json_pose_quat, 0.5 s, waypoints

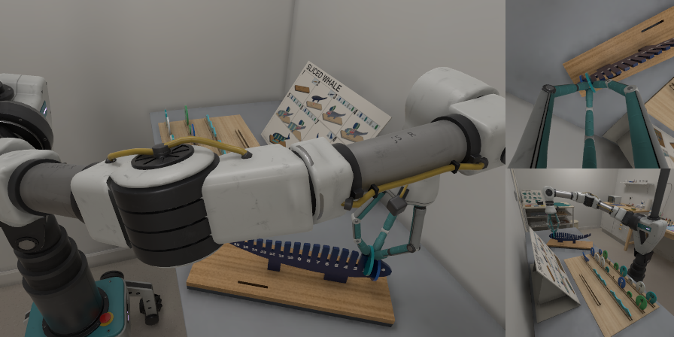R 677 -427 982, -3 2 -100, -10 99 3, 6, tips 0 -7 200, 11 8 200, -7 3 199. Base. Camera 322 -708 1429, 29 76 -59, 95 -32 5
{"arm": {"position": [0.677, -0.427, 0.982], "rotation": [0.015, 0.051, -0.999, -0.012], "gripper": 0.006, "thumb": [0.000, -0.007, 0.200], "index": [0.011, 0.008, 0.200], "middle": [-0.007, 0.003, 0.199]}, "base": [0.000, 0.000, 0.000]}

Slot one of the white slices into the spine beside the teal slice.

{"arm": {"position": [0.678, -0.427, 0.987], "rotation": [0.015, 0.048, -0.999, -0.013], "gripper": 0.018, "thumb": [0.000, -0.015, 0.200], "index": [0.013, 0.008, 0.199], "middle": [-0.013, 0.007, 0.199]}}
